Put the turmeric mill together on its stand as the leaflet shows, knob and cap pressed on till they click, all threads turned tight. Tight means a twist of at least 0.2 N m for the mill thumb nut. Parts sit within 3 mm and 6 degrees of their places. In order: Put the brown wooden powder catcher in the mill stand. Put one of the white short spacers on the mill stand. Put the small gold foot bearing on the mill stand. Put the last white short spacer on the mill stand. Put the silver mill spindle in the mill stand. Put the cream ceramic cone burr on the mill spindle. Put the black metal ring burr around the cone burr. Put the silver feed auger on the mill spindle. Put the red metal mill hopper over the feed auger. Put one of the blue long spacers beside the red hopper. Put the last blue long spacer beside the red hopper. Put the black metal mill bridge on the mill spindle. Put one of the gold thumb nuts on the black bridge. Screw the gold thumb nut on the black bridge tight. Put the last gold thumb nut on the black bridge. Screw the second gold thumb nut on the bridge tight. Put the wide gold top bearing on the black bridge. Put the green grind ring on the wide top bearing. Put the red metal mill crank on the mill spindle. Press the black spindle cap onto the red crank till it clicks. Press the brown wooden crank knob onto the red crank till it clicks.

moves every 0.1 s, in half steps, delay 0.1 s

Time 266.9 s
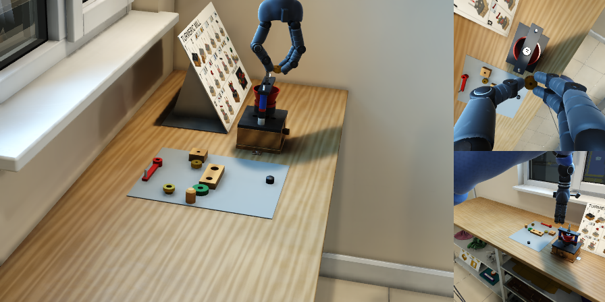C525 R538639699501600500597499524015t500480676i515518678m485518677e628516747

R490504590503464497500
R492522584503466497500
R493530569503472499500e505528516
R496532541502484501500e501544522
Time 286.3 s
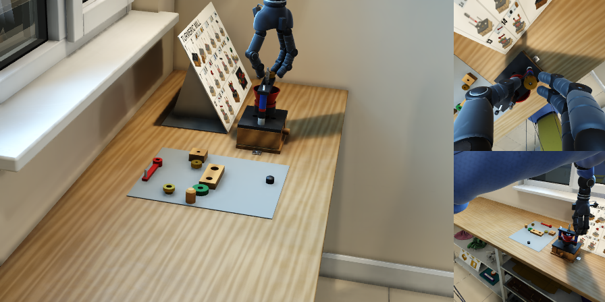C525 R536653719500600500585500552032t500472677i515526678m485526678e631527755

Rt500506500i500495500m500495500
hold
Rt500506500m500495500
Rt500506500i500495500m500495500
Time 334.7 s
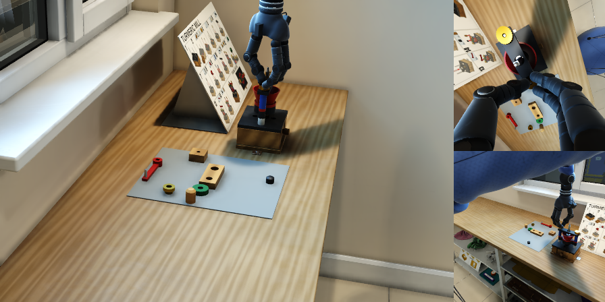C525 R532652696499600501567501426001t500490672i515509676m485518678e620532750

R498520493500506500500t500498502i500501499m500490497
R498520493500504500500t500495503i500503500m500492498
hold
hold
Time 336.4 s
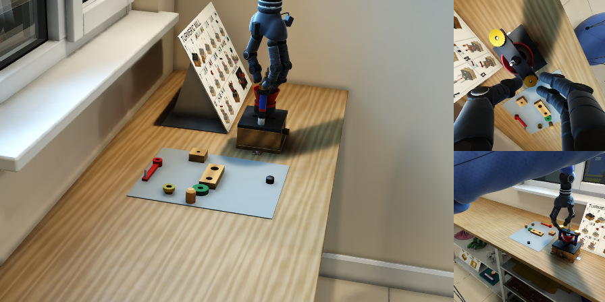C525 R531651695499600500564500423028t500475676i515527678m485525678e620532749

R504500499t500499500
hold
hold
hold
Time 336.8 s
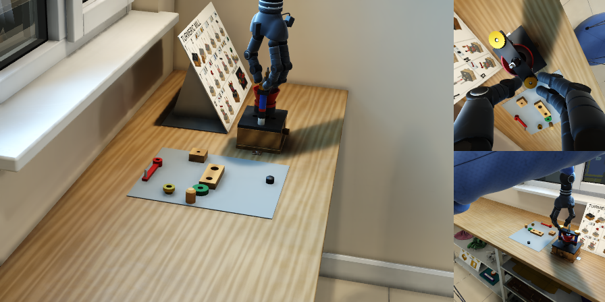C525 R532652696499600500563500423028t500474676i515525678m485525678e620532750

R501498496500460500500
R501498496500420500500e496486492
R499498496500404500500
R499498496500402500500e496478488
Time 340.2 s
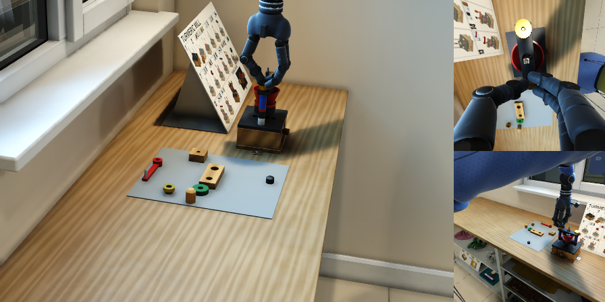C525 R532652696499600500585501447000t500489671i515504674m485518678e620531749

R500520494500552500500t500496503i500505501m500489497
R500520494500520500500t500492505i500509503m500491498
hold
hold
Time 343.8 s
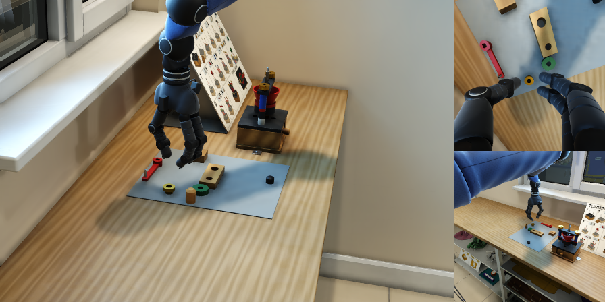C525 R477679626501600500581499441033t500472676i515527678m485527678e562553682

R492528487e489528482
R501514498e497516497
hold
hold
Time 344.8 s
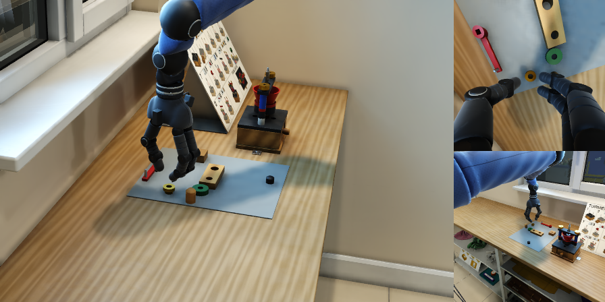C525 R476683624500600500581500442033t500472676i515527678m485527678e561555680

hold
hold
R499496496
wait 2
R503498499
hold
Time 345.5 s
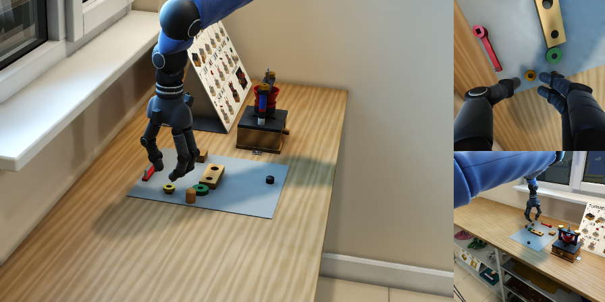C525 R476683624500600500581500442033t500472676i515527678m485527678e561555680

hold
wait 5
R501508498
R503522499497500501500
R503534499
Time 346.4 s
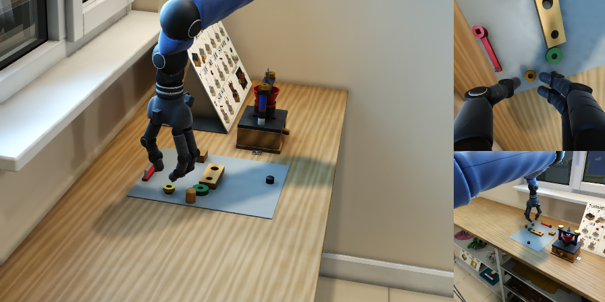C525 R476684624500600500581500442033t500472676i515527678m485527678e561557680

R502538501
R501532498
R501524496
R503512497
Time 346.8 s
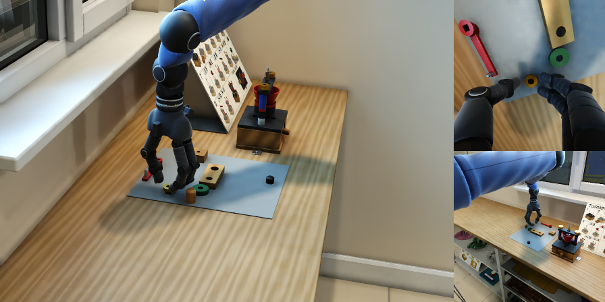C525 R476692624500600499581500442033t500472676i515527678m485527678e560562680

hold
hold
Rt500504500i500495500m500496500
Rt500512500i500488500m500489500
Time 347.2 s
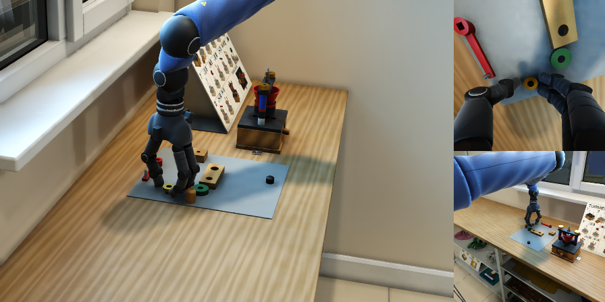C525 R476693624499600499581500442033t500472676i515527678m485527678e560563680

Ri500488500m500489500
Rt500502500i500498500m500499500
Rt500503498i500497498m500498499
Rt500508496i500494497m500495498
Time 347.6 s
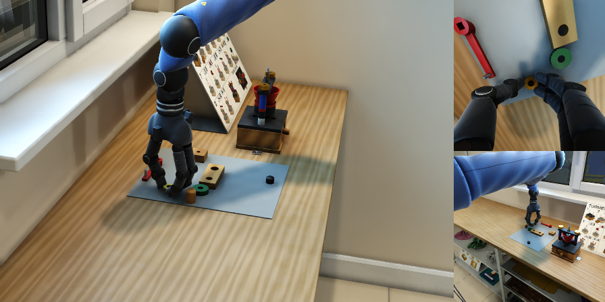C525 R476693624499600499581500442019t500479677i515520679m485521678e560563680

R501498498t500510496i500492497m500492497
hold
Rt500510496i500491497m500492497
hold
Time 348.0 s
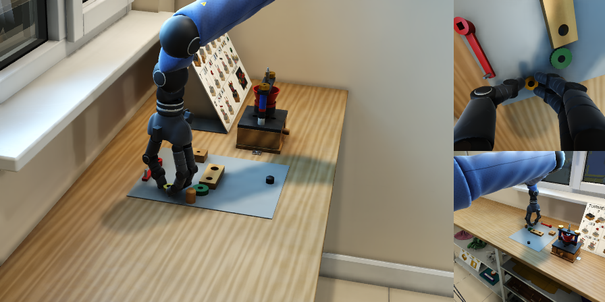C525 R476693624500600499581500442015t500481676i515519678m485519677e560563680

Rt500509497
R501496498
R501484498
R504468501
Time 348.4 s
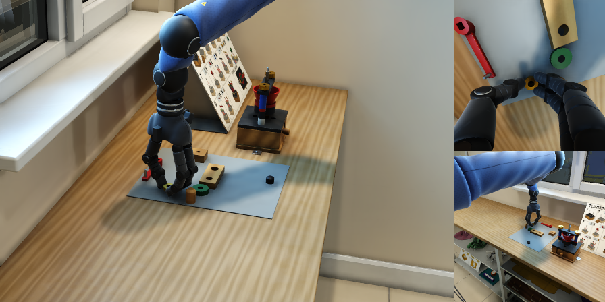C525 R476693624500600499581500442015t500481676i515518678m485519677e560562680

R514448515500498500500
R527434533500496500500
R537428551500492500500e530442555
R547430565501490498500
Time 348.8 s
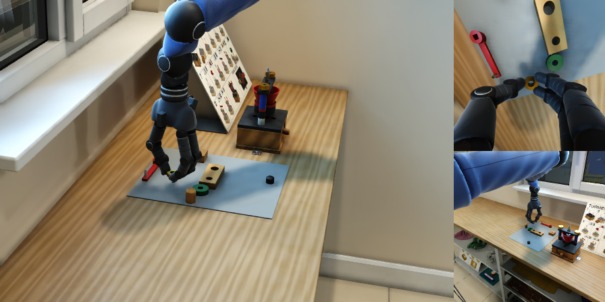C525 R480682629499600499582501443015t500481676i515518678m485519677e565552690

R552432571501488498500
R551434573499488497500
R551436573499490497500
R552436575501490498500
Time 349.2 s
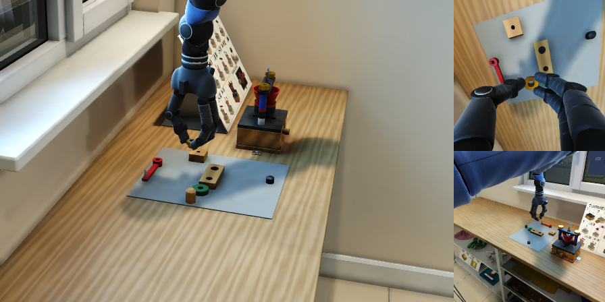C525 R490668645499600499587500451015t500481676i515518678m485519677e576540707

R553438573501488498500e554452559
R555440574501488496500e556454558
R556444577501488496500e560460559
R555448578499488497500e564466560
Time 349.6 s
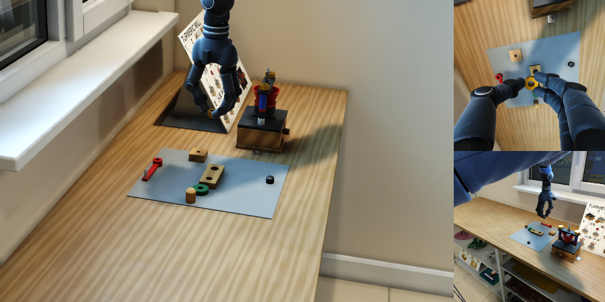C525 R502655661500600499591500458015t500481676i515518678m485519677e589529721

R557452581499488497500e566470559
R559454582501488498500e567472557
R560460584501488498500e568474553
R560464584501488498500e571480552
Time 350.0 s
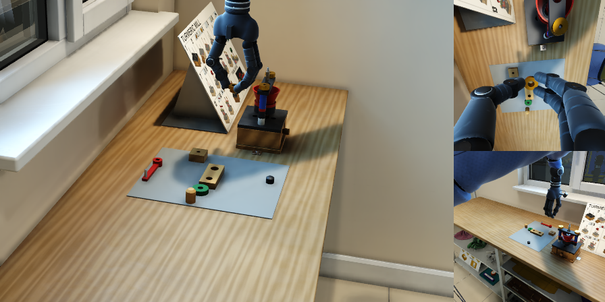C525 R514646679500600499594500467015t500481676i515518678m485519677e606522734

R562468585501486498500
R560468582501486498500
R557470579501488498500
R550474568501490496500e557488532
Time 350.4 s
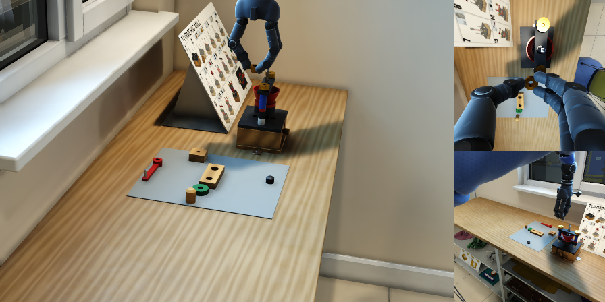C525 R527639698500600499597500476015t500481676i515518678m485519677e623519746

R535490546501494496500
R516504520501496498500
R506510506
hold
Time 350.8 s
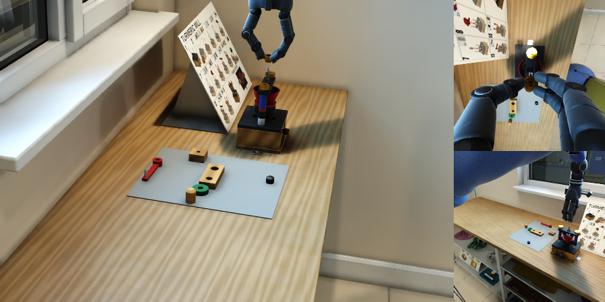C525 R533638707501600499598498481015t500481676i515518678m485519677e628519749

hold
hold
hold
hold
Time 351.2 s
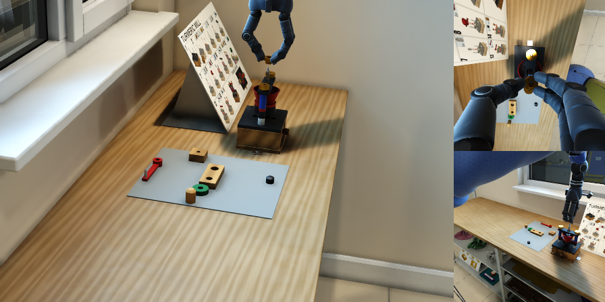C525 R534639707502600499598498481015t500481676i515518678m485519677e628519749

hold
R499496496
hold
hold
hold
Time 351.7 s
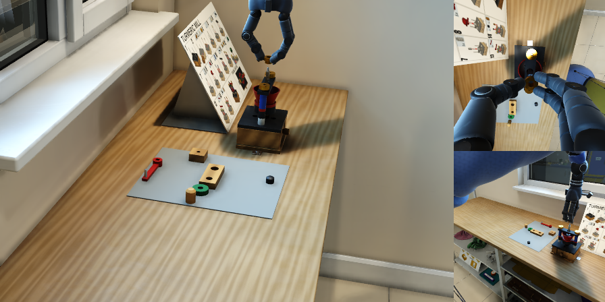C525 R533639707502600499598498481015t500481676i515518678m485519677e628519748

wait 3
R503506499
R502514501
R502516501
R502512501
R503512499
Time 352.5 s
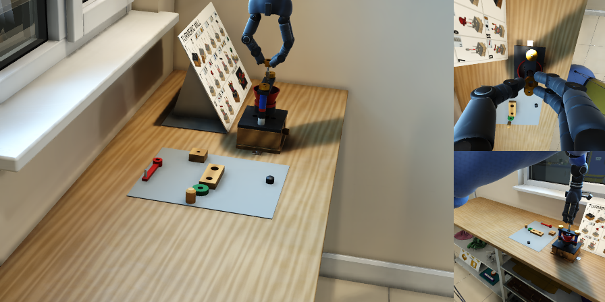C525 R533642708502600499598498481015t500481676i515518678m485519677e627521749

R501514496
R501514496
R501510496
R501504498
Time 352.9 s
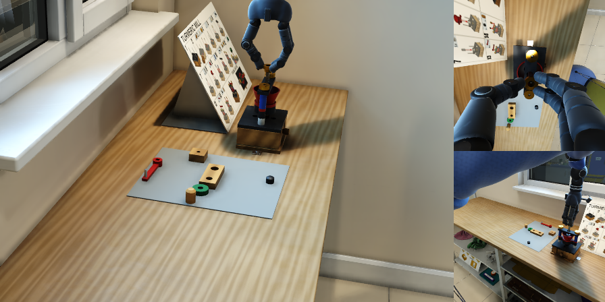C525 R533645708502600499598498481015t500481676i515518678m485519677e626523750

hold
hold
hold
R501504496
R501514496
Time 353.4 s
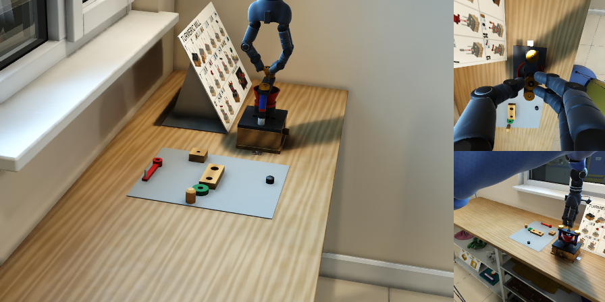C525 R533646708502600499598498481015t500481676i515518678m485519677e626523750

R503524499
R503528499e492518504
R501526498e493514502
R501518496
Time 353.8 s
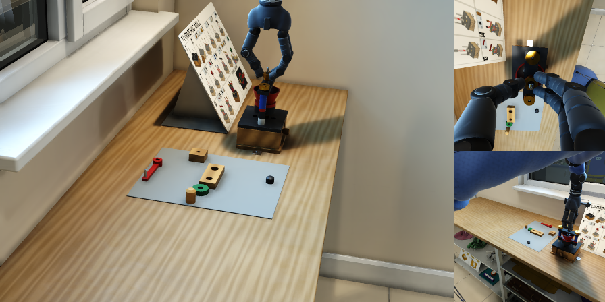C525 R533652708502600499598498481015t500481676i515518678m485519677e624526750

R501508496
hold
hold
hold
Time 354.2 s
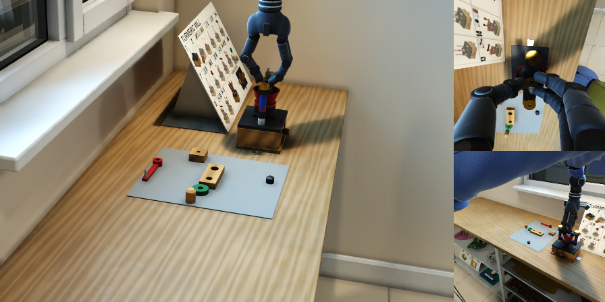C525 R533654708502600499598498481015t500481676i515518677m485519677e624527750

Rt500507497i500494498m500495498
Rt500502499i500498499m500498499
Rt500499500i500501500m500501500
Rt500498500i500502500m500502500
Rt500497500i500504500m500504500
Rt500496500i500505500m500505500
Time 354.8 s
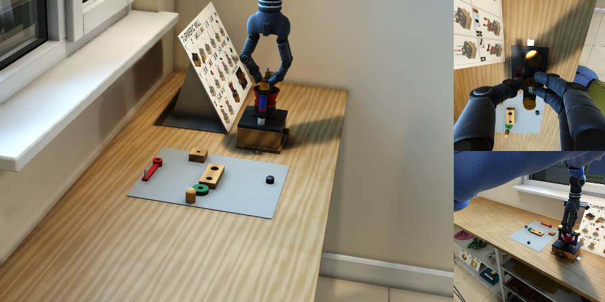C525 R533654708502600499598498481018t500478676i515519677m485520677e624527750

Rt500494500i500508501m500507501
Ri500508501m500504500
Ri500504501m500502501
hold
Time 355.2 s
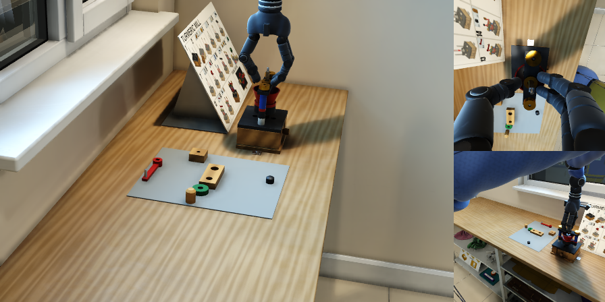C525 R533654708502600499598498481031t500473676i515527678m485526678e624527750

hold
hold
R501484498
R499470496t500495501i500504500m500505500
R495454484t500494501i500506500m500506500
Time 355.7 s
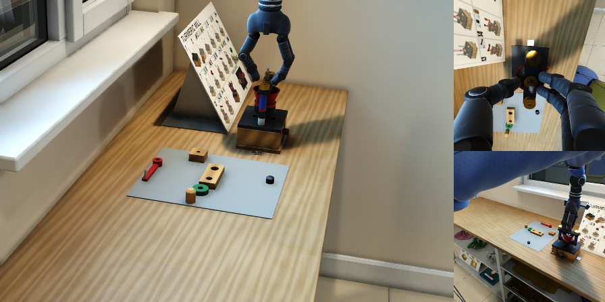C525 R533651708502600499598498481033t500471676i515527678m485527678e625525750

R486446466500502500500i500505500
R472464440500506500500t500497500e466484471
R461492417500508500500e442498461
R457506405500508500500e431508455
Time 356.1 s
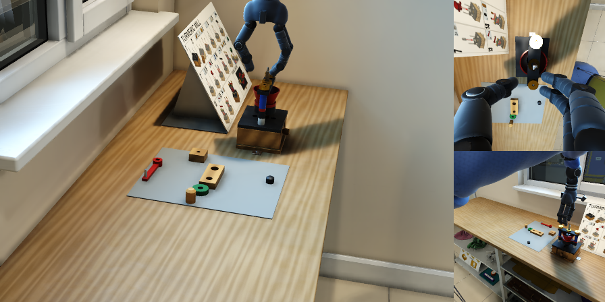C525 R528645696501600499597499477044t500466677i515532678m485532678e618522744

R457510405500508500500e432512453
R458512407499508502500e434514452
R460516408499508502500
R459522410501508503500
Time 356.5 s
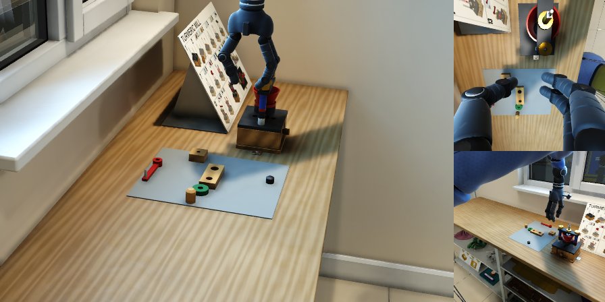C525 R518648676501600499596499471044t500466677i515532678m485532678e603524733

R459528410501508503500
R460534412499508502500e436530446
R460536414499508502500e439532445
R461540417499508502500e439536443
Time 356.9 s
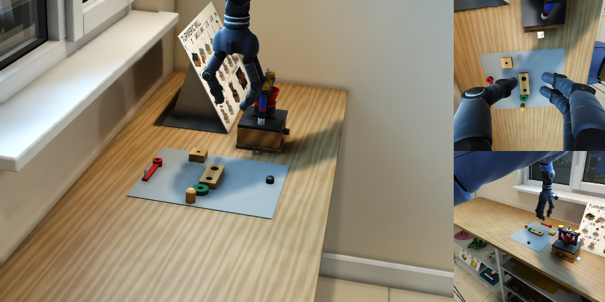C525 R509656658501600499594499465044t500466677i515532678m485532678e589529720

R463546417499508502500
R465548418499508502500
R466550421501506503500
R464550420501506503500
